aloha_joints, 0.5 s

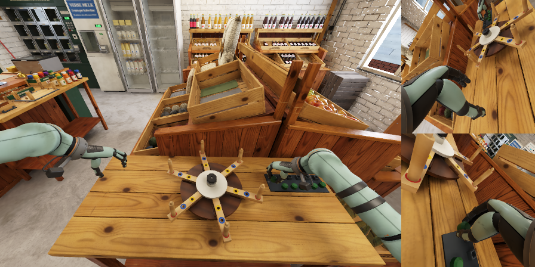R joints 27 52 -15 98 89 -79 5, 509 -298 889, 0 0 -100, 77 64 0, 16, tips 14 25 105, 17 54 105, 3 53 104. L joints 75 96 -78 114 125 -46 -14, 452 303 1012, 0 0 -100, -63 77 0, 58, tips 13 -3 105, 18 -75 105, 3 -75 105. Torso joints 271. Base. Head 1 32. Camera 133 1 1412, 79 1 -61, 1 -100 0
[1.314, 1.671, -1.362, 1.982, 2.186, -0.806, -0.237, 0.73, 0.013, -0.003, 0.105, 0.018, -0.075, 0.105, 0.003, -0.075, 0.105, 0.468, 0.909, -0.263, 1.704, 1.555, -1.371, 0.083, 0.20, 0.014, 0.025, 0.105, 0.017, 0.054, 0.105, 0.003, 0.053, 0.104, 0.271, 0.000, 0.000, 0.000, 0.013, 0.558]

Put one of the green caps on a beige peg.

[1.312, 1.669, -1.363, 1.981, 2.184, -0.803, -0.239, 0.73, 0.013, -0.004, 0.105, 0.017, -0.075, 0.105, 0.003, -0.074, 0.106, 0.713, 0.782, -0.449, 1.843, 1.441, -1.549, 0.528, 0.01, 0.014, 0.038, 0.101, 0.017, 0.047, 0.103, 0.004, 0.047, 0.102, 0.272, 0.000, 0.000, 0.000, 0.013, 0.558]
